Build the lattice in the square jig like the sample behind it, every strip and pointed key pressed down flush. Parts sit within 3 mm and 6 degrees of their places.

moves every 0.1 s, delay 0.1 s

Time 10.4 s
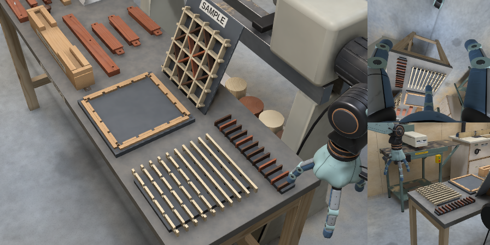C545 R575702396499600500407499464142t500418647i571541647m429541647e634619335

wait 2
B500502499
B500505498
B500507498
B501508497
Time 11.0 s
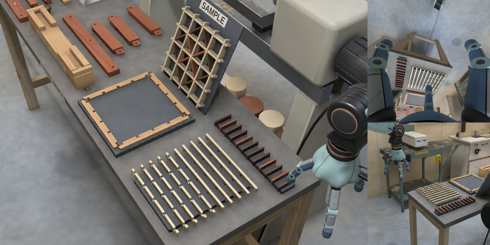C545 R574702396499600500406499465142t500418647i571541647m429541647e633619335

B501510496
B501513496
B501515495
B501517494
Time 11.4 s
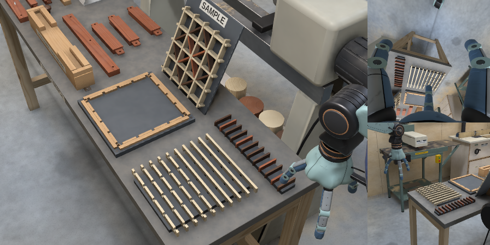C545 R570702395499600500406499466142t500418647i571541647m429541647e629619333

B501518493
B501520493
B501522492
B501524492
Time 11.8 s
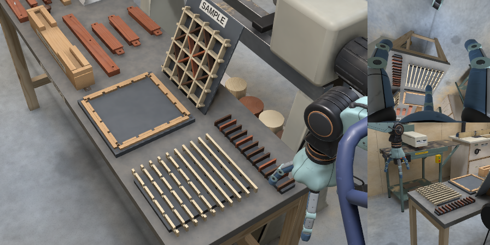C545 R563702394499600500405499468142t500418647i571541647m429541647e621619331

B502526491
B502527490
B502528490
B502530490
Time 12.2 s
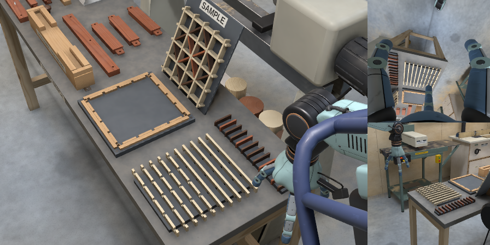C545 R554702392499600500404499471142t500418647i571541647m429541647e610619328

B502532489
B502533488
B502533488
B502535488
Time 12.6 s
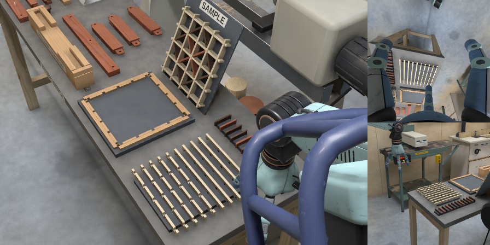C545 R542702391499600500403499474142t500418647i571541647m429541647e597619325

B502536487
B502537487
B503537487
B503538486
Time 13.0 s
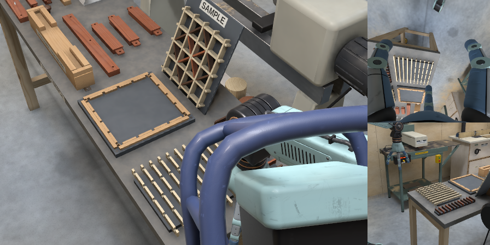C545 R530702390499600500403499478142t500418647i571541647m429541647e581619322

B503539486
B502540486
B502540486
B503539486
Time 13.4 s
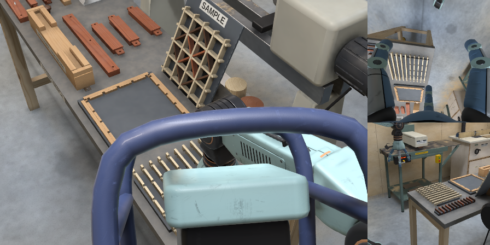C545 R515702389499600500402499482142t500418647i571541647m429541647e564619319

B503539486
B503540486
B502540486
B502540486
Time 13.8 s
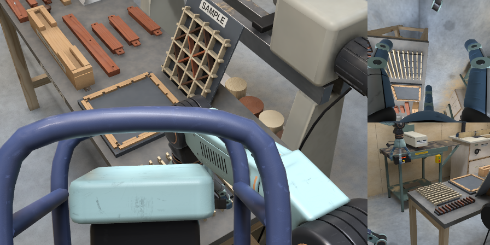C545 R499702390499600500401499487142t500418647i571541647m429541647e543619317

B503540486
B503539486
B503538486
B502537487
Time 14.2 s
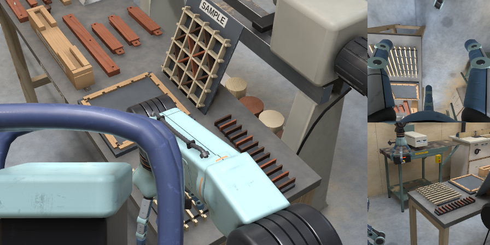C545 R487702390499600500400499491142t500418647i571541647m429541647e529619316

B502537487
B502536488
B502535488
B502534488
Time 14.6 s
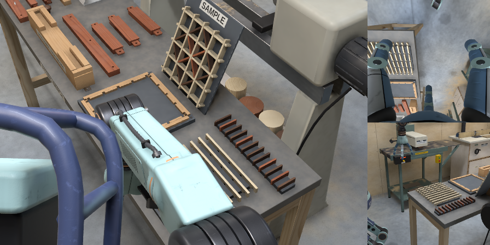C545 R474702391499600500400499494142t500418647i571541647m429541647e513619316

B502533488
B502532489
B502530489
B502529489
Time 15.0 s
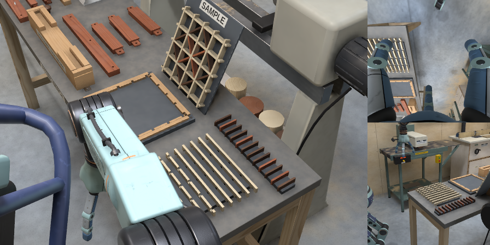C545 R462702393499600500400499498142t500418647i571541647m429541647e499619316

B502527490
B502526491
B502524492
B501522492
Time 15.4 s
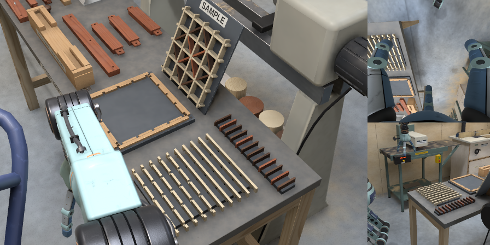C545 R453702394499600500400499501142t500418647i571541647m429541647e487619316

B501520493
B501519494
B501517494
B501515494
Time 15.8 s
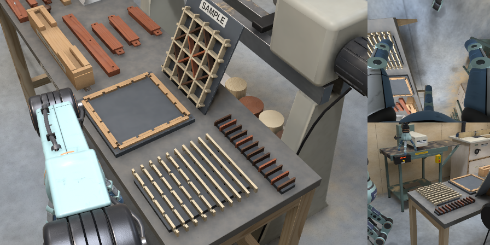C545 R446702396499600500400499503142t500418647i571541647m429541647e477619317

B501513495
B501510497
B500508497
B500506498
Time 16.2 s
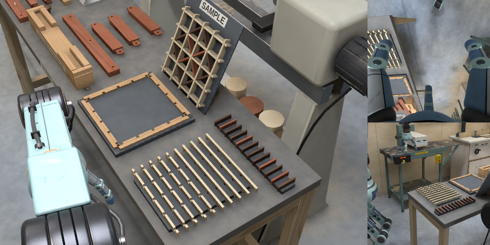C545 R441702397500600500400500504142t500418647i571541647m429541647e472619318

B500505498
hold
B501501499
B502503497
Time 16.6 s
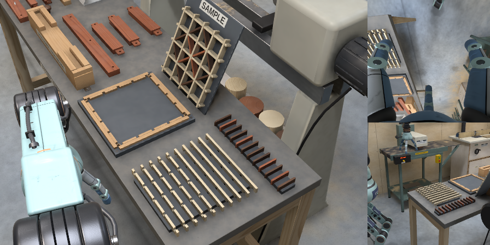C545 R440702397500600500400500505142t500418647i571541647m429541647e470619318

B504506493
B506509489
B507512485
B509515482
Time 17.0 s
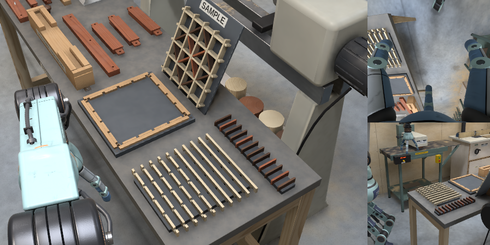C545 R439702400499600500400499508142t500418647i571541647m429541647e466619320

B512517478
B514520475
B515523472
B516525469
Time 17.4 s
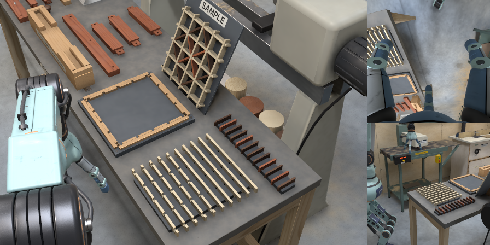C545 R438702407499600500401499514142t500418647i571541647m429541647e461619325

B518527466
B520529463
B521531460
B522533458
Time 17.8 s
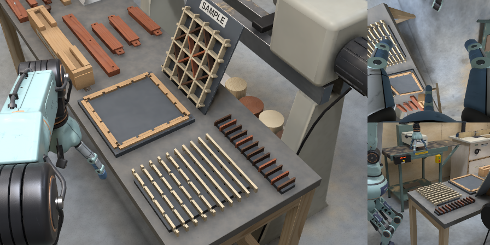C545 R436702419499600500403499525142t500418647i571541647m429541647e450619334

B523534457
B524535456
B525536454
B526536453
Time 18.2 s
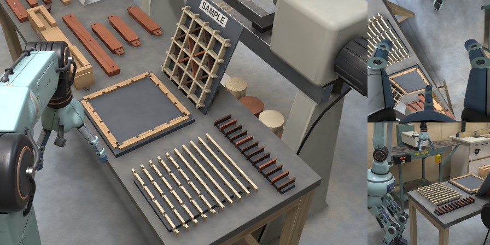C545 R436702436499600500408499540142t500418647i571541647m429541647e436619351

B526537453
B526538452
B526538452
B526538452
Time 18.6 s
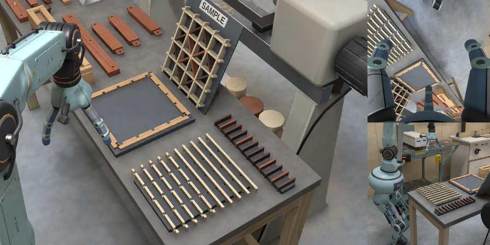C545 R438702450499600500414499551142t500418647i571541647m429541647e429619364

B526537452
B526536453
B525535455
B524535456
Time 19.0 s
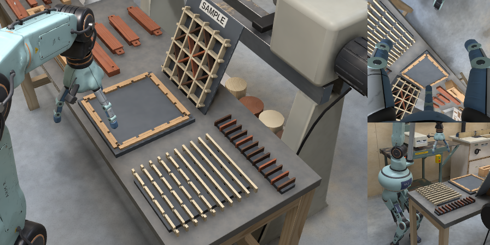C545 R443702466500600500422499563142t500418647i571541647m429541647e421619382

B523534457
B521532460
B520530462
B519528464
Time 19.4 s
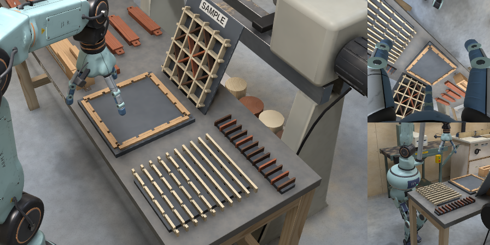C545 R450702480500600500432499573142t500418647i571541647m429541647e415619403

B518526466
B516524469
B515522473
B513520476
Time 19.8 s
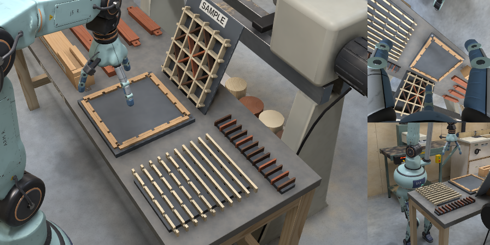C545 R455702488500600500439499579142t500418647i571541647m429541647e414619413

B511517479
B509514482
B507511486
B505508490
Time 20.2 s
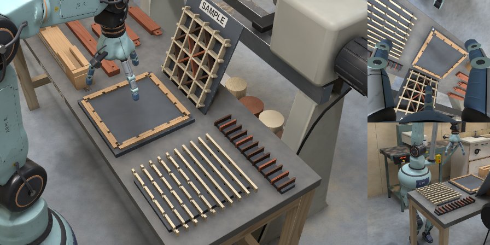C545 R459702494500600500444499583142t500418647i571541647m429541647e413619422

B503505494
hold
hold
hold
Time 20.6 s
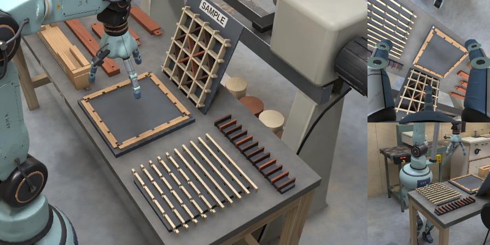C545 R460702495500600500445500584142t500418647i571541647m429541647e413619425

Rt500511500i491495500m509495500
R501502500500501500500t500512500i490494500m510494500
R502503498500503500500t500511499i491495499m509495499
R503504496500504500500t500507499i491495499m509495499
